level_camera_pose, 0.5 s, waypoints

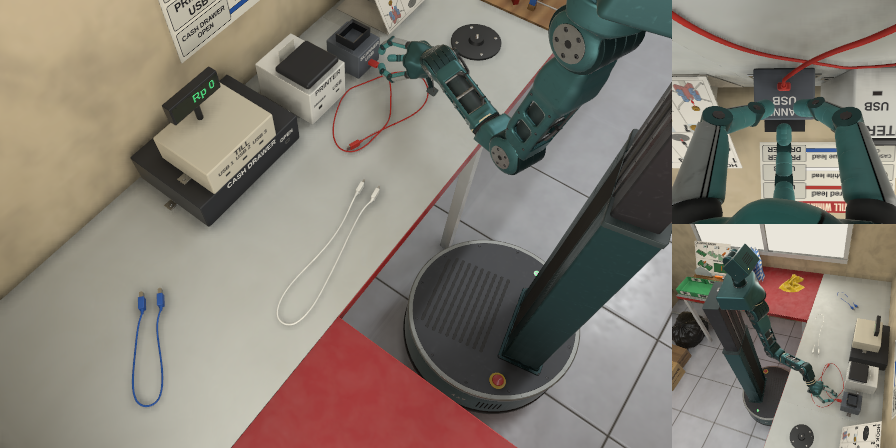R 97 1048 1096, -69 46 55, -72 -45 -52, 25, tips 0 -21 152, 18 11 152, -18 10 152. Base. Camera 1918, -3 87 50, 100 3 0
R524762524431546555428455448025t500500500i500500500m500500500 B500500500

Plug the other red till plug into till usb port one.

R525761523431546555428455448026t500500499i501500500
